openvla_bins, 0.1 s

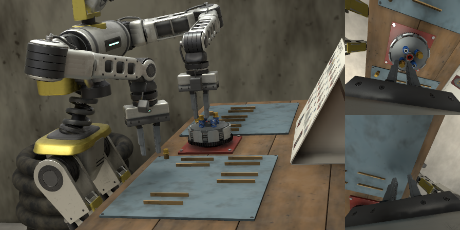R -57 89 1494, 10 97 22, -97 15 -20, 28. L 84 -3 1671, 10 97 22, 97 -4 -25, 21. Base. Camera 471, -10 -97 -22

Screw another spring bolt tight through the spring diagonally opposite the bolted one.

128 128 128 128 128 128 64 128 128 128 124 85 118 49 128 128 128
